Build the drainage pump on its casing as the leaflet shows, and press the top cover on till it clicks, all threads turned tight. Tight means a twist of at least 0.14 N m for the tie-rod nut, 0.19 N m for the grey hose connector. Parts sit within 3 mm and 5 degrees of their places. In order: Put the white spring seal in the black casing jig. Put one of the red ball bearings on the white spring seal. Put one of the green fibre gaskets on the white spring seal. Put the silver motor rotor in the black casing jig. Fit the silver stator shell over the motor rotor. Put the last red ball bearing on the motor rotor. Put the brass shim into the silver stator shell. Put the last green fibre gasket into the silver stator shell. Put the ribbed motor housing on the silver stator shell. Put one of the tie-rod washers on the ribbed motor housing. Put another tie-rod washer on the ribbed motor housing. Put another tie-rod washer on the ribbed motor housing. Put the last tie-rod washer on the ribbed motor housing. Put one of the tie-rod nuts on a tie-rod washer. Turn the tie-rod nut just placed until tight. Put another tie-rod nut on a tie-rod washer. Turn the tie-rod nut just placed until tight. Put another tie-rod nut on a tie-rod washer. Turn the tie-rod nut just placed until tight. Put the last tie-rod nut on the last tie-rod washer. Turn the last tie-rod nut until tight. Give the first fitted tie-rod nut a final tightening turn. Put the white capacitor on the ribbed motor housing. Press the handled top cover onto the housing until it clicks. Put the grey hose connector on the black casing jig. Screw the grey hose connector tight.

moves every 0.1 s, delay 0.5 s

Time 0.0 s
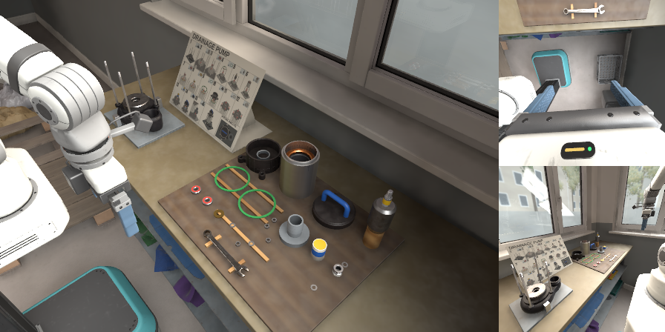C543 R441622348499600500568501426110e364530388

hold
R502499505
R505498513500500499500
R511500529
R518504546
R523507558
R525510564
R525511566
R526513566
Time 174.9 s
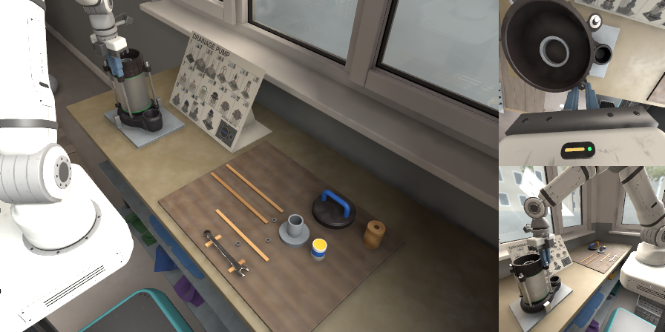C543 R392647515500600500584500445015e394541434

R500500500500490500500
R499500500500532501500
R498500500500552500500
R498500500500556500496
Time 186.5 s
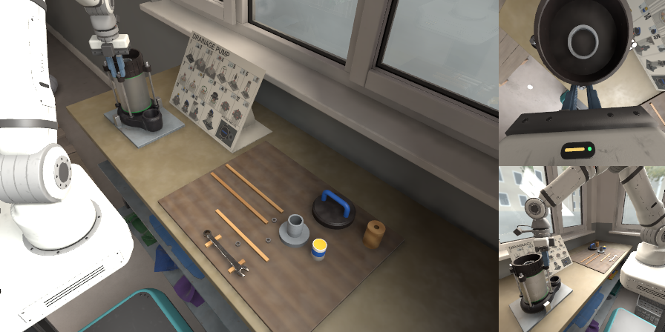C543 R393647515500600500599500517018e394541434

R500500500500504500492
R499500499500523500500
R498500499500544500500
R498499499500554501500
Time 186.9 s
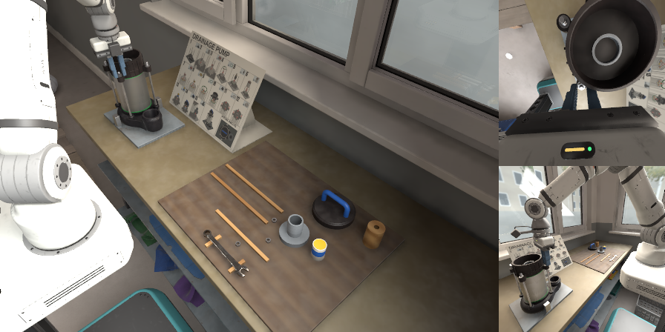C543 R393647515500600500584500554017e395541434

R498499500500556501500
R498499501500557501500
R499499501500549500505
R500499500500510500500
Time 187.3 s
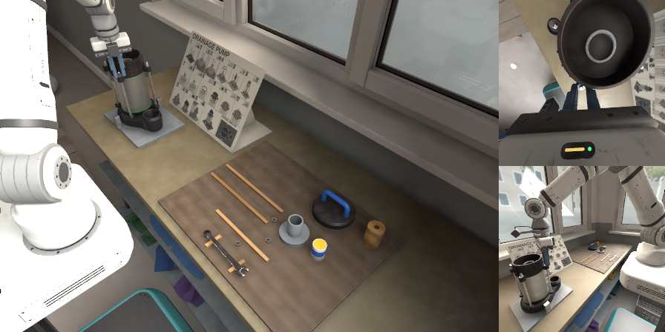C543 R393647514500600500594500534013e395541434

R501500499500468500500
R502500499500448500500
R502500500500444500500
R502500501500444499500
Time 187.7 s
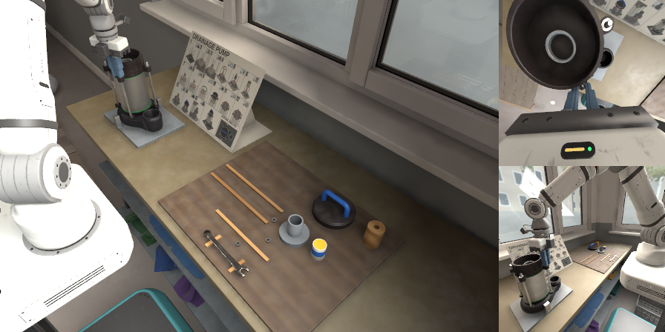C543 R392647515500600500585500447014e394541434

R502500500500451499491
R500500500500490500500
R499500499500532501500
R498500499500552500500
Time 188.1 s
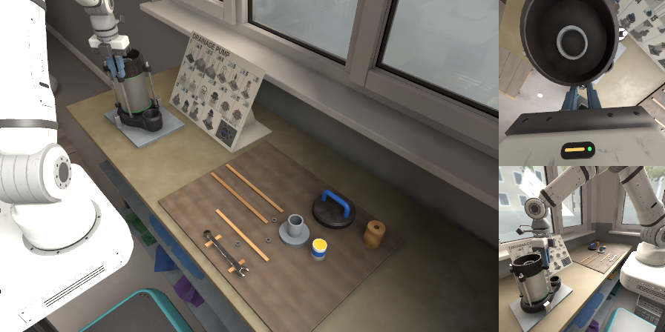C543 R393647514500600500600500506018e394541434

R498500500500556500500
R498500500500556501500
R498500500500549501505
R500500500500510500500
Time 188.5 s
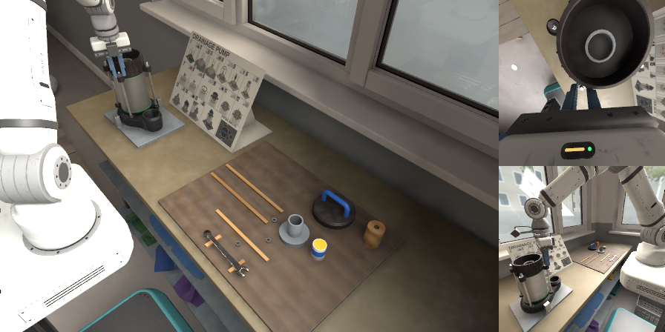C543 R393647515500600500597500523013e394541434

R501500499500468500500
R502500499500448500500
R502499500500444500500
R502499500500443499500
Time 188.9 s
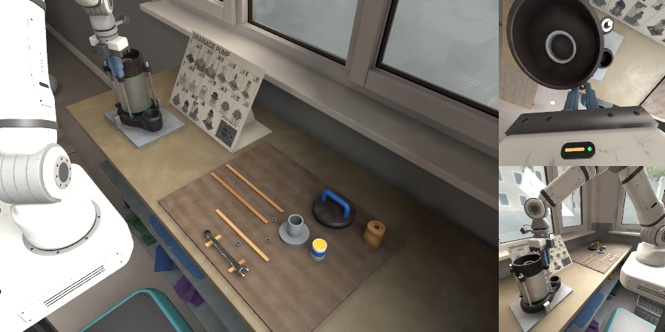C543 R392647515500600500585500447013e394541434

R502500501500451499492
R501500500500490500500
R499500500500532500500
R498500499500553500500
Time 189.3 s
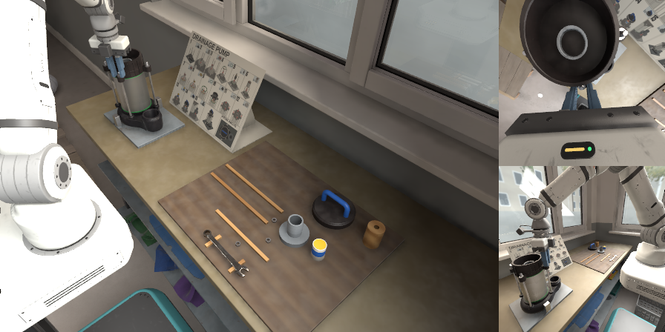C543 R393647514500600500600500496018e394541434

R498500500500556501500
R498500500500556501496
R498500500500549501510
R500500500500510500505
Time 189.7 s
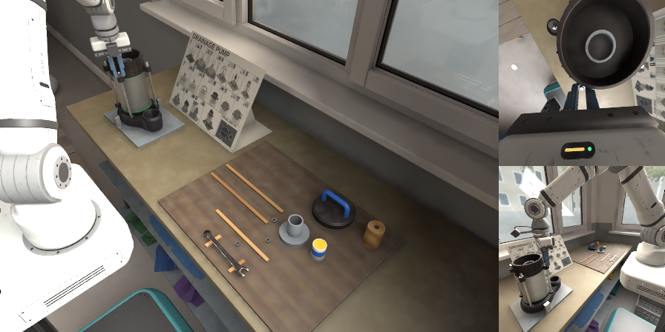C543 R393647515500600500597500524013e394541434

R501500499500468500500
R502500499500448500500
R502499500500444500500
R502499500500444499500
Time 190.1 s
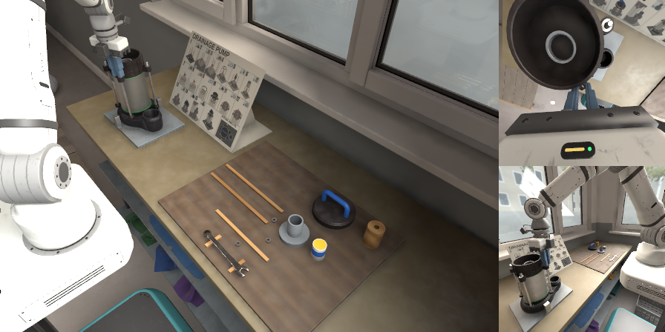C543 R392647515500600500589500454013e394541434

R502500500500451499492
R500500500500490500500
R499500500500532500500
R498500500500552500500
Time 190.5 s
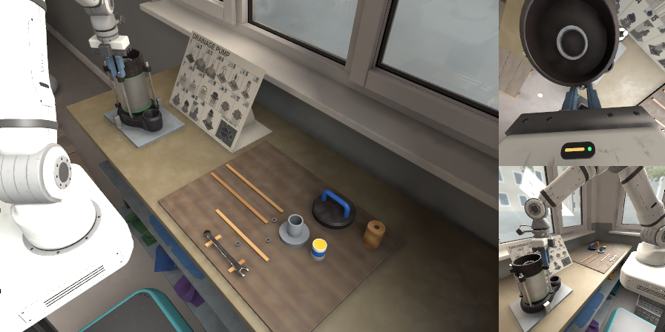C543 R393647514500600500600500507018e394541434

R498500500500556501496
R498500501500556501500
R499500501500549501510
R500500500500510500505
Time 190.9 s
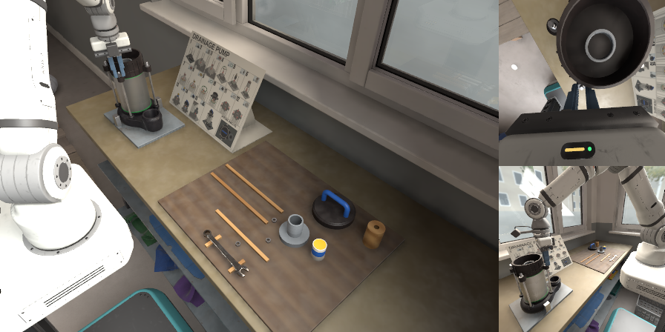C543 R393647514500600500594500533013e394541434

R502500500500468500500
R502500499500448500500
R502500500501444500500
R502500500501443499500
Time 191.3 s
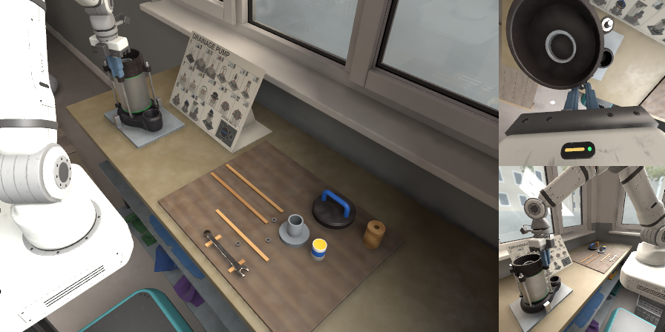C543 R392647515500600500589500454013e394541434

R502500500500451499492
R500499500500490500500
R499499500500532500500
R498499500500553500500
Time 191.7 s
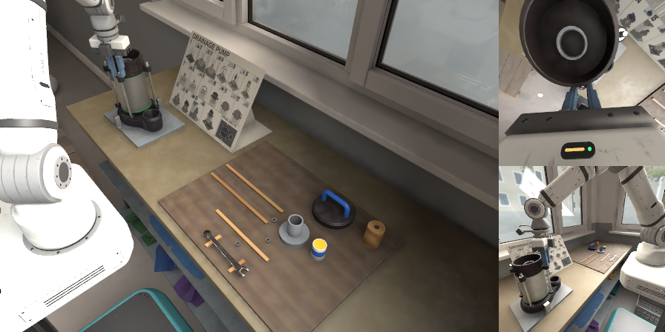C543 R393647515500600500600500507018e394541434

R498499500500556501496
R498499501500556501500
R499499501500549501510
R500499500500510500505
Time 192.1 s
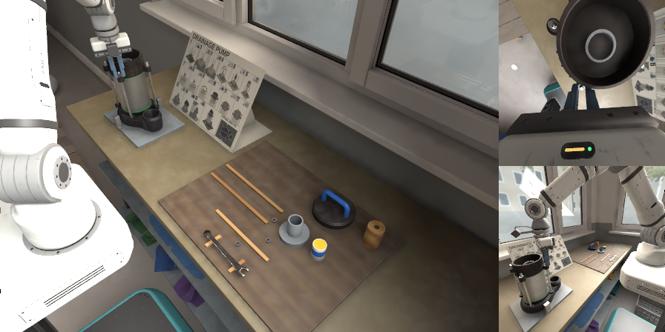C543 R393647514500600500597500524013e394541434

R502499500500468500500
R502499500500448500500
R502500499500444500500
R502501500501443499500
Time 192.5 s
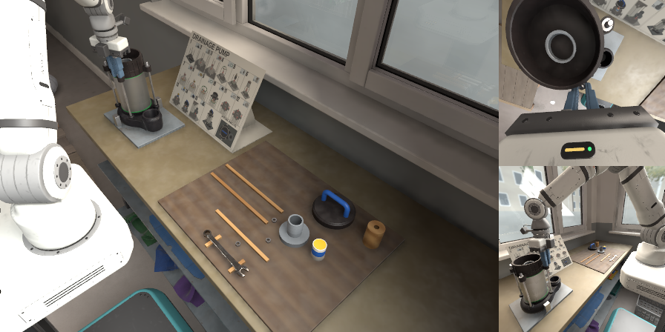C543 R392647515500600500589500454013e394541434

R502500500501451499492
R500500500500490500500
R499500499500532500500
R498500499500552500500
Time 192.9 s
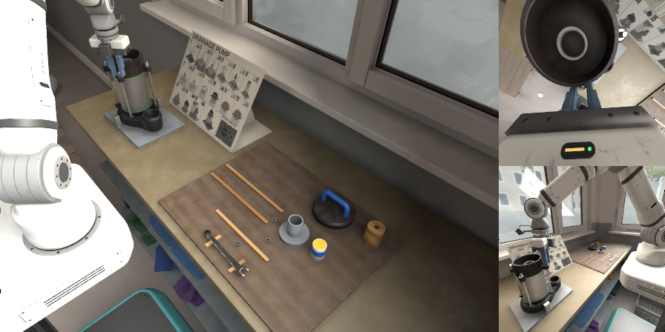C543 R393647515500600500600500496018e394541434

R498500500500556501496
R498500500500557501500
R498499501499549501510
R500499500500510501505
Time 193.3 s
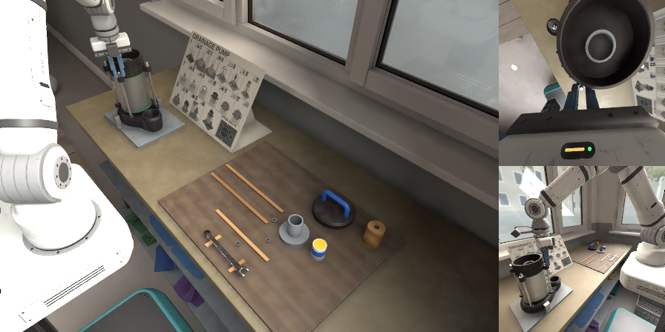C543 R393647515500600500594500533013e395541434

R502500499500468500500
R502500499500448499500
R502500500500444499500
R502500500500443500500
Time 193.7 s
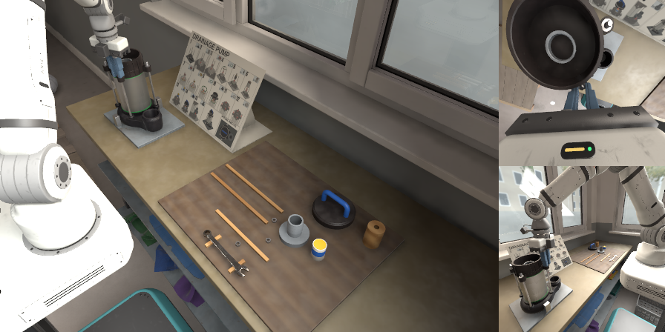C543 R392647515500600500589500454013e394541434

R502500500500447500500
R501500500500467500500
R500500500500488500500
hold
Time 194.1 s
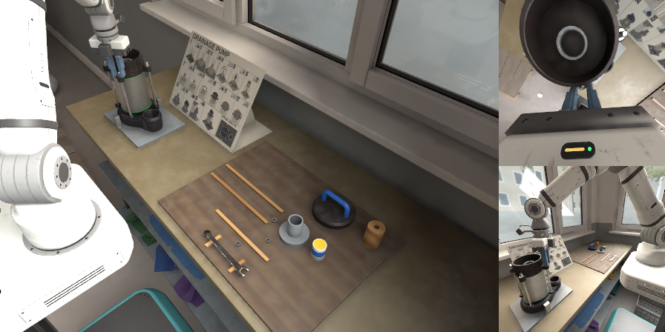C543 R393647515500600500600500506018e394541434

hold
R499499500500523500492
R498499499500547500500
R498500499500556500500
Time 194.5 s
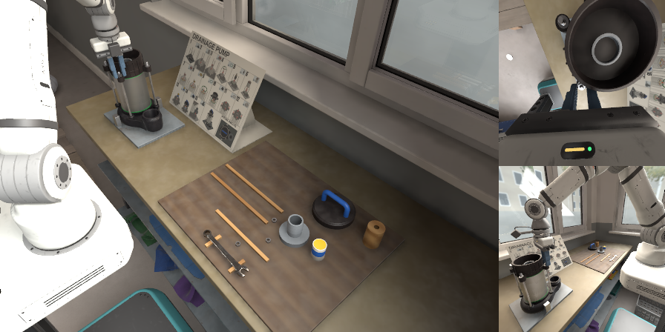C543 R393647515500600500584500554018e395541434

R498500500500556500500
R498500501500556501500
R499500501500549501504
R500500500500510500500
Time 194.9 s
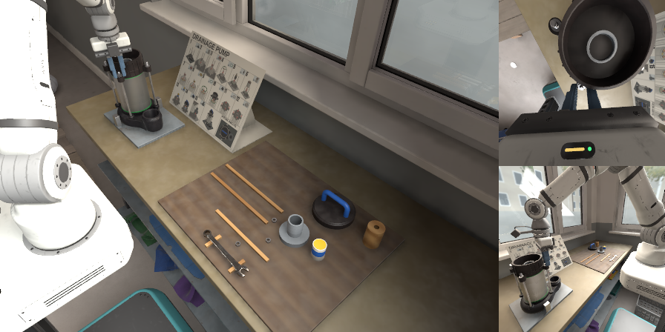C543 R393647515500600500594500534018e395541434

R502500500500468500500
R502500499500448500500
R502500499500444500500
R502500500500443499500
